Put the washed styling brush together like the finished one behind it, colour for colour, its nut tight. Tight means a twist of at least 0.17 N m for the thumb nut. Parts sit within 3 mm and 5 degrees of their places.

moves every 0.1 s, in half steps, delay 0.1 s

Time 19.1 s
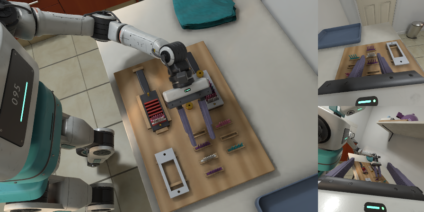C565 R449631246518507598595473484128e384678195 L511694309530555422407500464048e431673404

L500540500498500500500
L500532500
L500518500
hold
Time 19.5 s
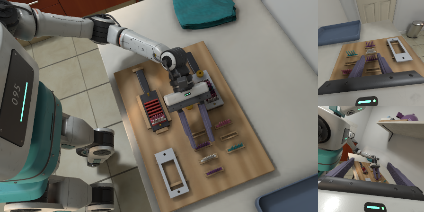C565 R449631246518507598595473484128e384678195 L511702309530555422407500464048e429676403

hold
L500500500500500500482
hold
hold
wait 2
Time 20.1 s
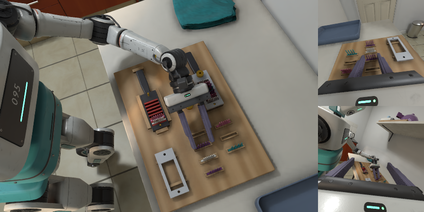C565 R449631246518507598595473484128e384678195 L511702309530555422407500464044e429676403

hold
hold
hold
L500480500
L498456502
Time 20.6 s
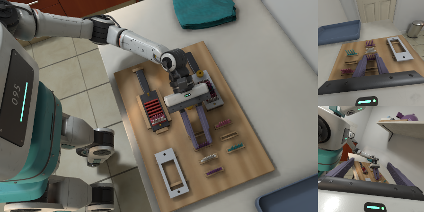C565 R449631246518507598595473484128e384678195 L511701309530554422407500464034e430675403

L488438514
L472432531
L451454552
L434484569
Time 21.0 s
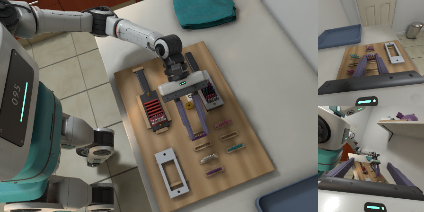C565 R449631246518507598595473484128e384678195 L505688315531555422407501464034e427671412

L424502574
L425502576
L424502574
L423506568
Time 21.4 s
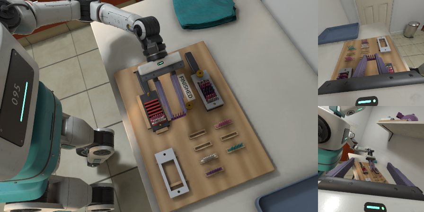C565 R449631246518507598595473484128e384678195 L489688332531555422407500464034e410670428

L423522540e422492544
L431536511
L456540493
L480536489
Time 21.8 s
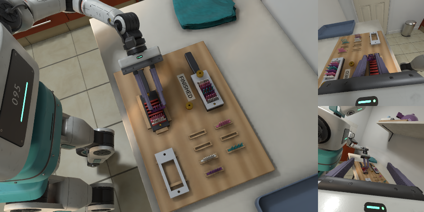C565 R449631246518507598595473484128e384678195 L475694337530555422407500464034e396669435

L495524491
hold
hold
hold
hold
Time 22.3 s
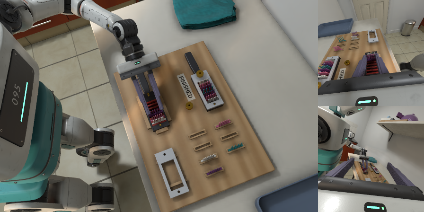C565 R449631246518507598595473484128e384678195 L475697335530555422407500464034e396670434

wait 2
L500502500
L500506500
L500510498
L500512498
L500512500
